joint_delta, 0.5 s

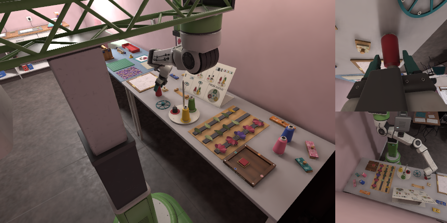R joints -92 74 117 40 -69 -50 103, 501 655 79, -16 44 -88, -94 -33 0, 63. Torso joints 596. Base. Camera -143 -501 851, 41 67 -61, 82 -57 -8

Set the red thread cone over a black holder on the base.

R501498500497501501500478 B500500500
